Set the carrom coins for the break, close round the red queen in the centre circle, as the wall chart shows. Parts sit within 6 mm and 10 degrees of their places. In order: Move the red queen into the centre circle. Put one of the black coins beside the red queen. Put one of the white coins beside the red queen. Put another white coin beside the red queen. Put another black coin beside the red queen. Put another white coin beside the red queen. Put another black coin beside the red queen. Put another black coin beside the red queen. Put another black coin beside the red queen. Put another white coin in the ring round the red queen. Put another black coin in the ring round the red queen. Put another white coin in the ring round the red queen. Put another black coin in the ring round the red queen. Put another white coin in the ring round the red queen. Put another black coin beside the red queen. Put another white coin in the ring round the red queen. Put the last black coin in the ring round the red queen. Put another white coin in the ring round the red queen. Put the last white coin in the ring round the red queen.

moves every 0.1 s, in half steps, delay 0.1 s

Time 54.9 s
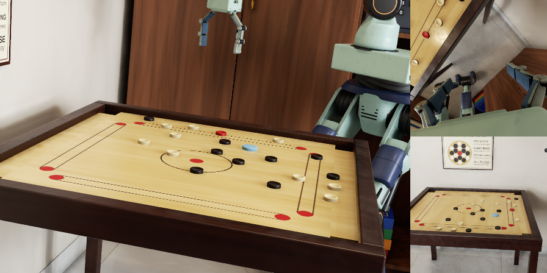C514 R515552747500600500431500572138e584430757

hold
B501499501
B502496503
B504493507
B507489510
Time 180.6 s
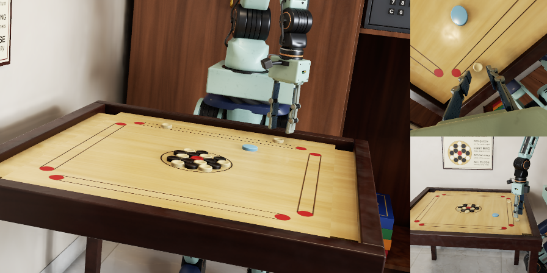C514 R560592676500600500427500568045e542444713

R502530500
R500522502
R500516500
R500510500
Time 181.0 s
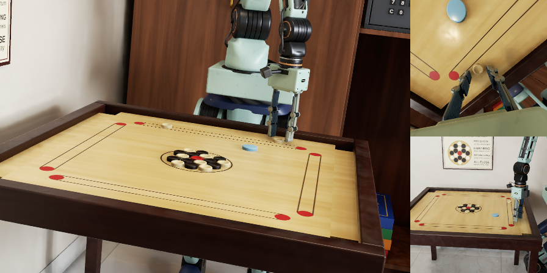C514 R561597676500600500426500568045e544447707

hold
hold
R500500500500502500480
hold
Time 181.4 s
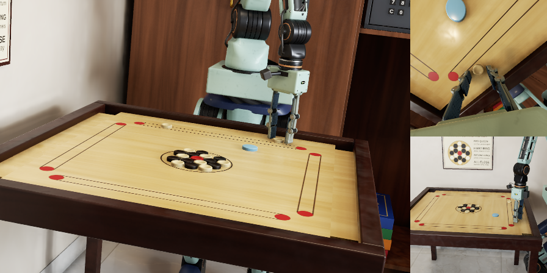C514 R561598676500600500427500568045e544447707

hold
hold
hold
hold
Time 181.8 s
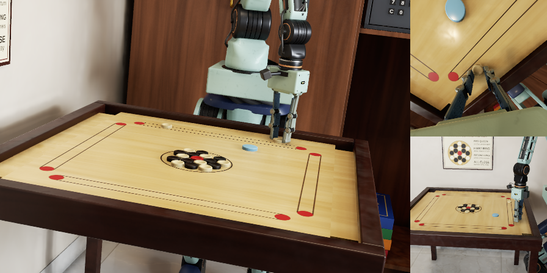C514 R561598676500600500427500568030e544447707

R500498500500500500494
R500486500
R497472495
R485472481
R471478465
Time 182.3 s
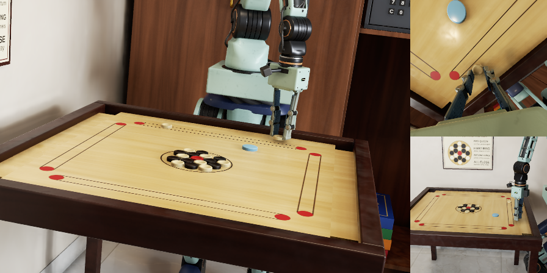C514 R560594675500600500427500568029e542445711

R454482446500500500500
R442482432
R438486428e465510478
R437490425
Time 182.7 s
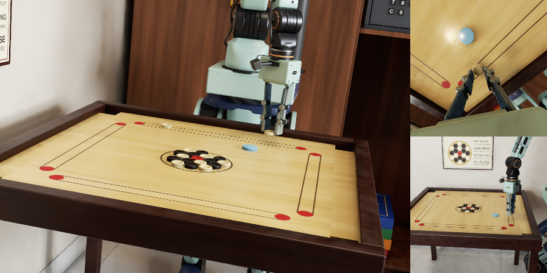C514 R549590663501600500427500568029e535446708

R438494428
R437498425
R437502425
R438506428
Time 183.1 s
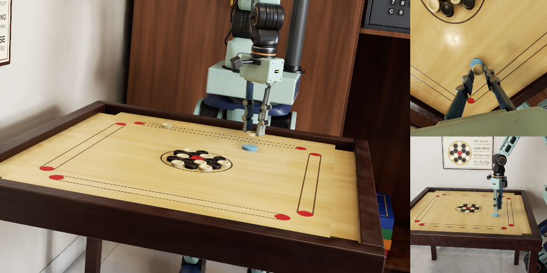C514 R535589646500600501427500568028e528451700

R438512428
R440516430
R447518439
R459516451
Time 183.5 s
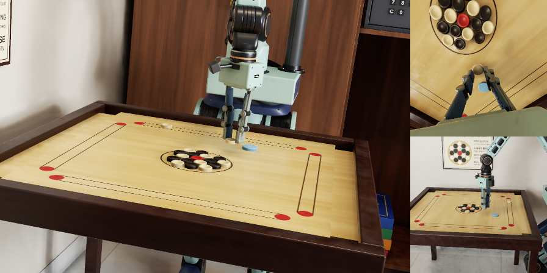C514 R522591631500600501427500568028e521458690

R473512467
R485508481
R493504493
hold
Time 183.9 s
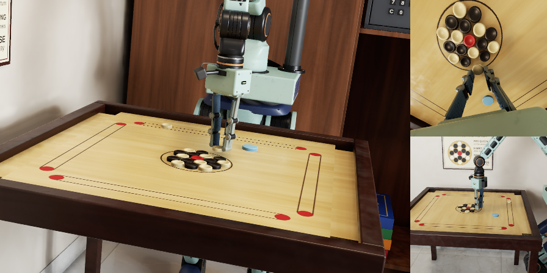C514 R516594625500600500427500568029e519462687

hold
hold
hold
R502510500
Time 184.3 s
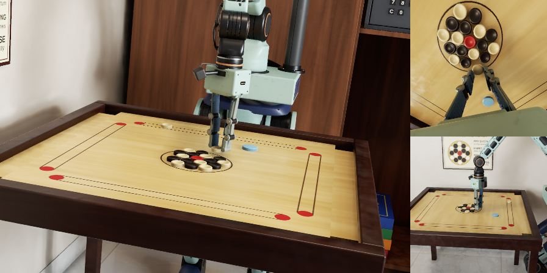C514 R516594625500600500427500568029e519461687

R502520500500498500500
R500520500
R500512500
hold
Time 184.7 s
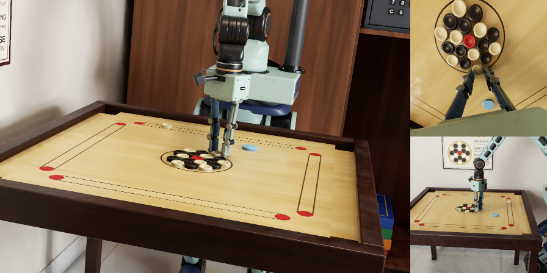C514 R516597625500600500426500568029e519463685

R500502500500500500511
hold
hold
hold
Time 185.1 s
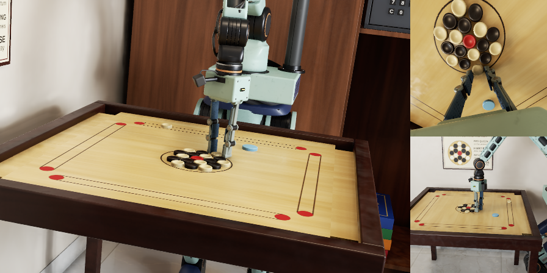C514 R516598625500600500426500568040e519463685

R504500503
R516500517
R526498528
R519498521
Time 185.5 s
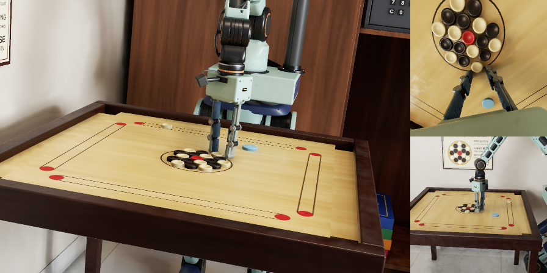C514 R519598627500600500426500568040e520463685

hold
hold
R500500500500500500478
hold
hold
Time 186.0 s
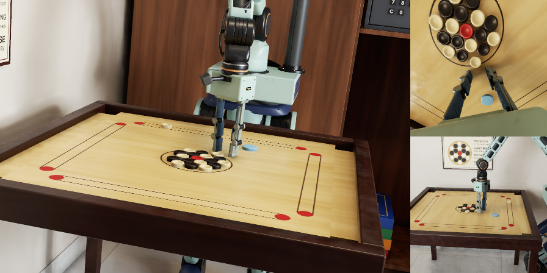C514 R520598629500600500426500568039e521461687

hold
hold
hold
hold
R497502495
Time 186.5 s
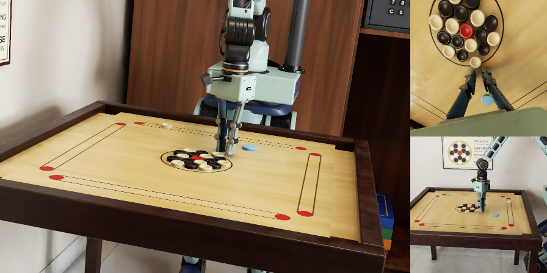C514 R520598629500600500426500568018e521461687

R493502491
R491502491
R491500491
R493500493
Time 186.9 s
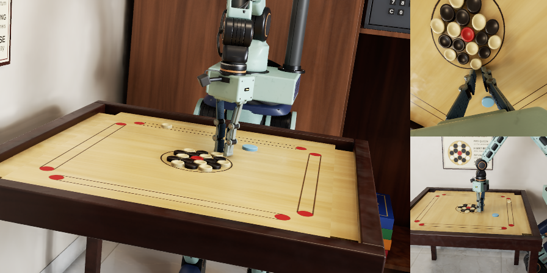C514 R518598627500600500426500568018e520462686

R495500495
R496500497
R498498500
R504484503
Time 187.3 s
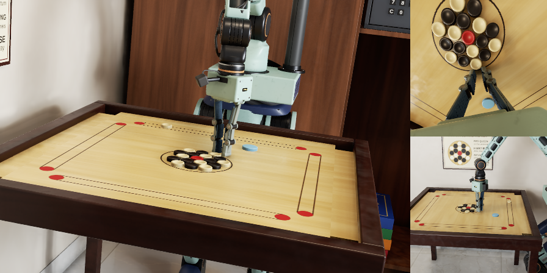C514 R518598626500600500426500568018e520462685

R504470511500502500528
R494470525500508500500
R475476541500516500500
R459478558500524500500
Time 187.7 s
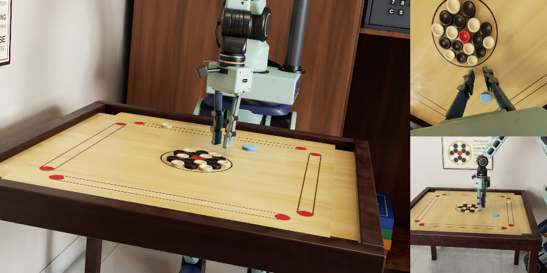C514 R516592632500600500431500572038e520457692

R448478575500528500500e483466556
R445480582500530498500e485468558
R445484582502532498500e492472553
R445490580502532500500
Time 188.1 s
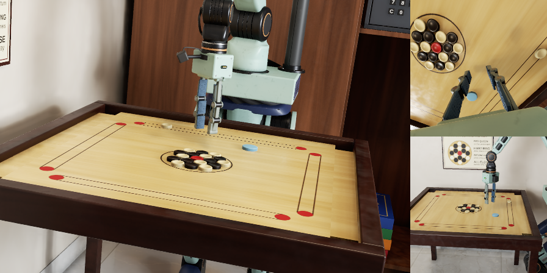C514 R504587649501600499449501586046e518450704

R443494580502532500500
R445498580502532500500
R445504580502532500500
R445508580502532500500
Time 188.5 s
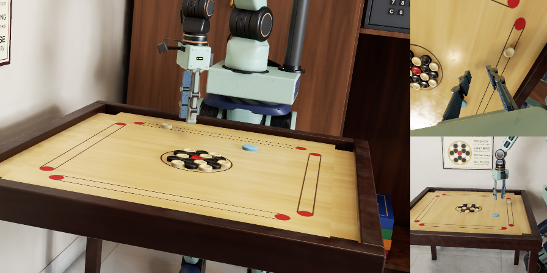C514 R492587667501600499472501596046e516446713

R447512579502530500500
R455514568500526500500
R463512553500522502500
R474510536502514502500
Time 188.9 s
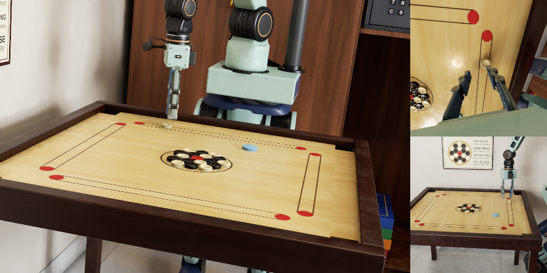C514 R482590682500600499492501600046e513446718

R484508522502508500500
R493504509
hold
hold
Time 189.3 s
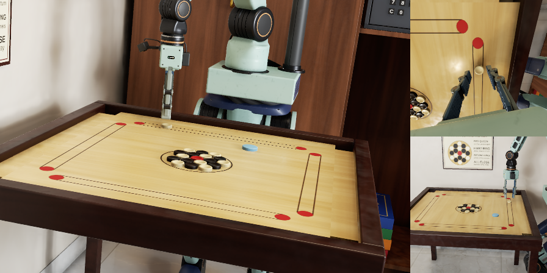C514 R480591685501600500496500600046e512446718

hold
R500514500
R500528500500502502500
R500530500
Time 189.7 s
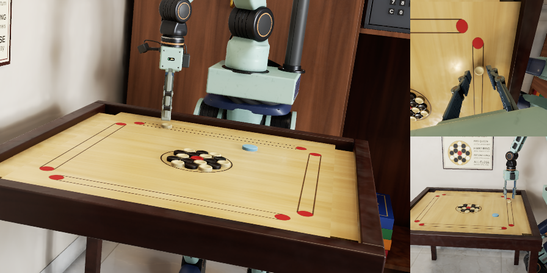C514 R480594685500600500496500600046e510447716

R500522500
R500516502
R500510500
hold
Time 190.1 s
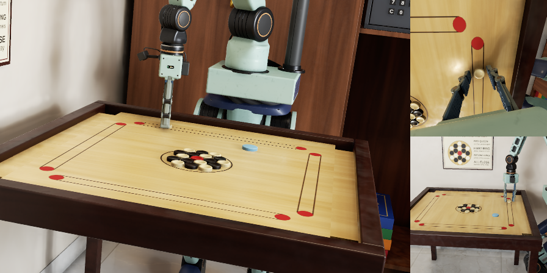C514 R480598685500600500497500600046e508449713

hold
R500500500500500500480
hold
hold
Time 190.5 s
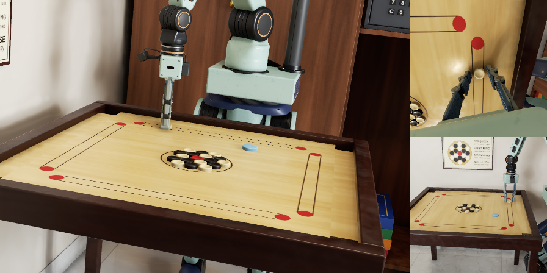C514 R480598685500600500497500600037e508449713

hold
hold
hold
R500498500500500500495
R500484500
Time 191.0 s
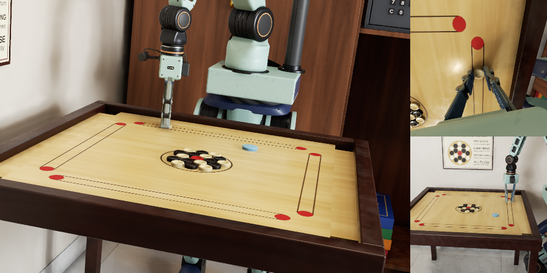C514 R480598685500600500497500600029e508449713

R501472496
R501472478500502500500
R503478452502506500500
R503482426502508498500
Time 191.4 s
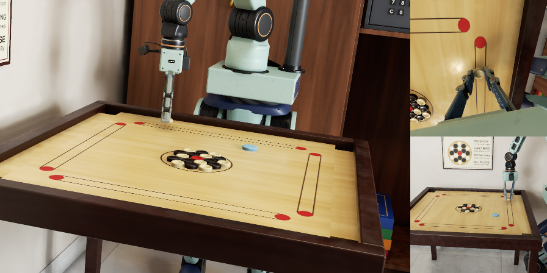C514 R480593681499600500498500600029e511447715

R504482408500508500500
R505486402498510500500
R506488400498512500500e496520459
R504494399498512500500
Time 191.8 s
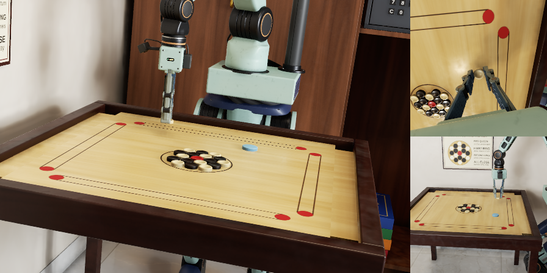C514 R481589658500600501507499600029e513451705

R503500401498510500500
R506504400498510500500
R506508400498510500500
R505512402498510500500
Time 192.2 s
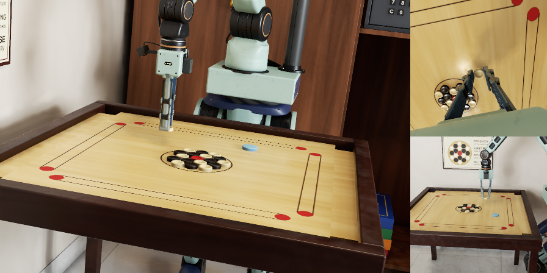C514 R482589639500600501514499599029e512457696

R505516404498510502500
R503516415498510502500
R502516434498508500500
R501512456498504500500
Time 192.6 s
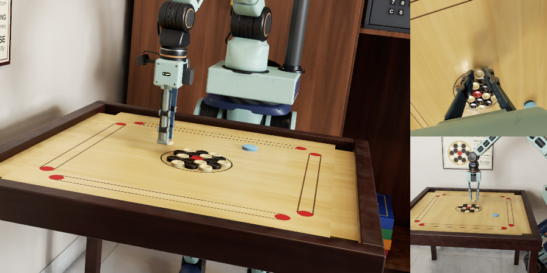C514 R483592619500600500521500598029e512467683

R502508476
R502504488
hold
hold
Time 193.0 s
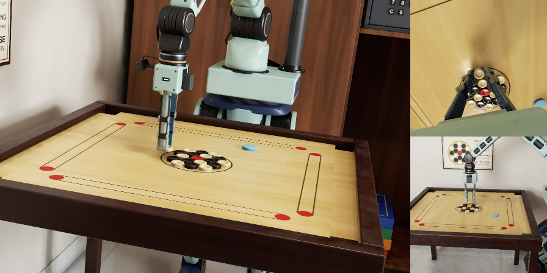C514 R483594614500600500522500598029e512471679

hold
R502510500500502500500
R502518500
R502518500
R502512500
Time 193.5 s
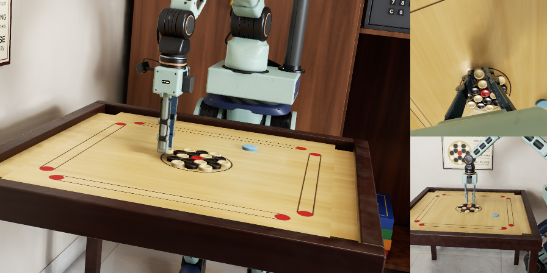C514 R483596614500600500523500597029e512473678

R500508500
R500504500500500500511
hold
hold
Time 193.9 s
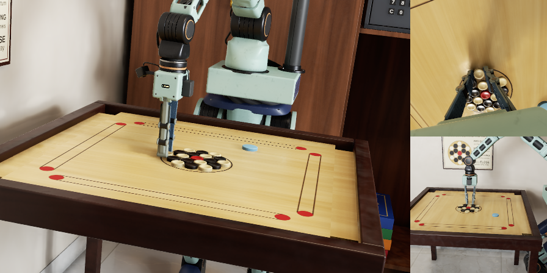C514 R483598614500600500523500597035e512473677

hold
R496500501
R477498506
R460498510
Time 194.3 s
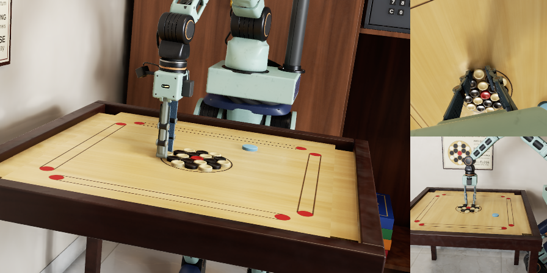C514 R482598615500600500523500597040e511473678

R470500508
R490500502
hold
R500500500500500500478
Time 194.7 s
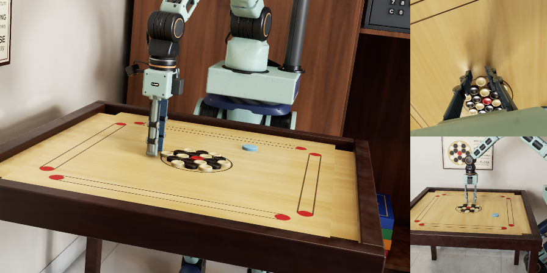C514 R477598616500600500523500597040e509474678

hold
hold
hold
hold
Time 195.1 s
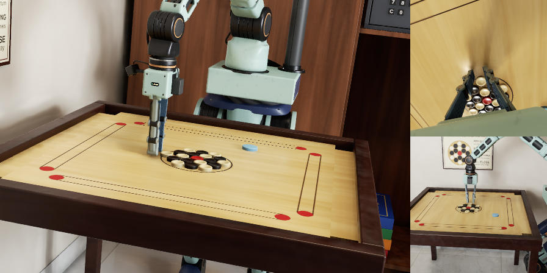C514 R477598616500600500523500597021e509474678

hold
hold
R506500499
R510502498
R513502496
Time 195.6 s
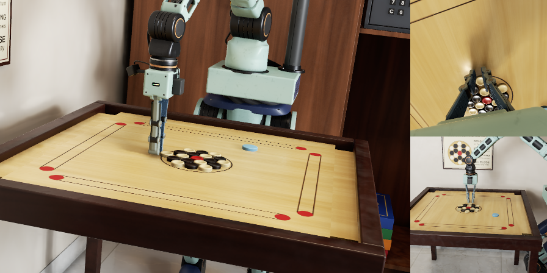C514 R478598616500600500523500597018e509474678

R513502496
R510500498
R508500499
hold
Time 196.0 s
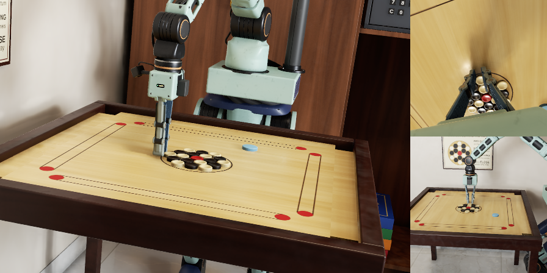C514 R481598615500600500523500597018e511474677

R500496500
R494482501
R487468504500500500528
R478456513
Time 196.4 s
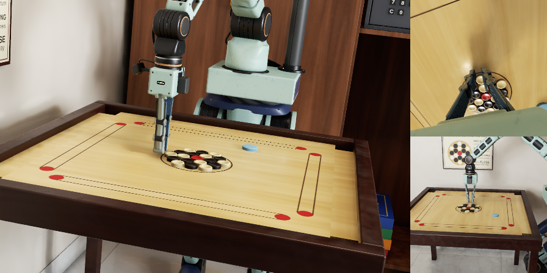C514 R480594615500600500523500597021e511472679

R470448524500500500540e487472532
R458434536500500500540
R449426545500500500540
R444428550502500500540
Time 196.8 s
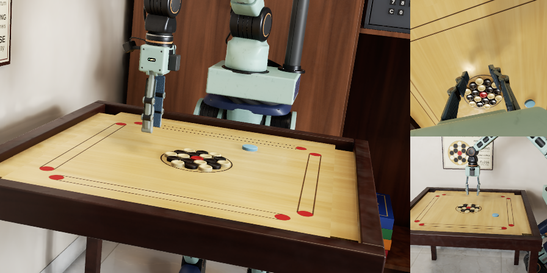C514 R472582621500600499523501597066e509466685

R446438548502500500540
R453452539500500500540
R463466533500500500537
R474480522
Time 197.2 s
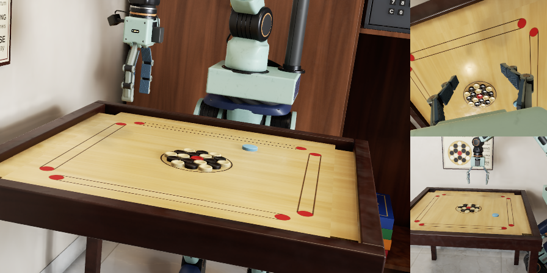C514 R461569632500600499523501597129e507459696

R484490512
hold
R498500502
hold
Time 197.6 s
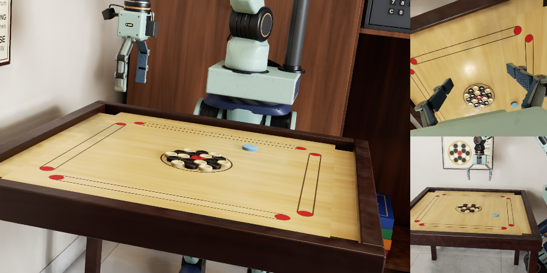C514 R458568634500600500523500597138e506458697

hold
hold
hold
hold
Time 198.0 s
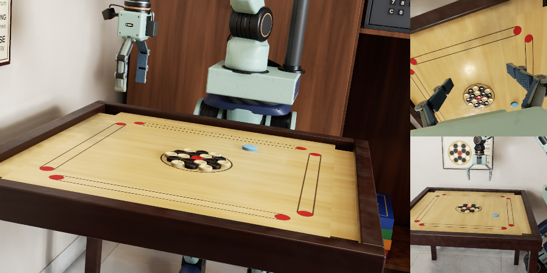C514 R458568634499600500523500597138e506458697

hold
hold
hold
hold
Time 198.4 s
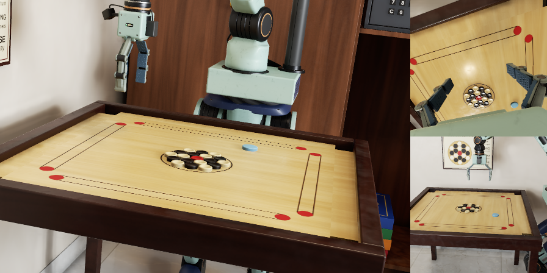C514 R458568634499600500523500597138e506458697

done
